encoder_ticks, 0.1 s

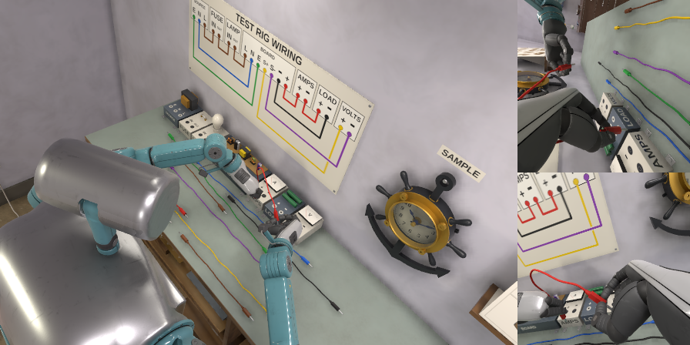R joints 42 27 -49 111 16 -50 100, 554 -5 173, 24 83 -51, 96 -27 2, 0, tips 17 35 106, 19 57 108, 6 44 65. L joints 55 32 -44 88 69 -59 -69, 607 140 114, 55 -1 -83, 0 100 -1, 0, tips 15 -38 124, 16 -59 125, 7 -45 63. Torso joints 297. Base. Camera -49 -419 1136, 52 44 -73, 74 -65 13
2530,2357,1493,3313,2229,1480,3190,0,17,35,106,19,57,108,6,44,65,2670,2418,1551,3047,2834,1380,1266,0,15,-38,124,16,-59,125,7,-45,63,297,0,0,2048

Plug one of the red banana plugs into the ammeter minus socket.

2503,2323,1507,3267,2166,1489,3214,0,18,38,105,19,54,106,6,45,65,2703,2383,1552,2946,2859,1385,1198,0,16,-51,120,18,-46,121,7,-44,63,297,0,0,2048
